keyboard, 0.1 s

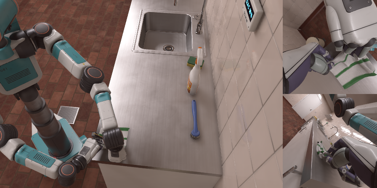R -200 1016 505, 43 79 43, 24 -56 79, 0, tips 16 43 119, 24 57 122, 6 56 122, -8 28 65, -17 30 56. L -117 1016 494, 8 71 70, 9 -71 70, 0, tips 16 -42 120, 24 -56 122, 6 -57 122, -8 -28 65, -17 -31 56. Camera 1052, 0 78 63, 100 0 0

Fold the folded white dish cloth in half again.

R> a3 L> a2 s1
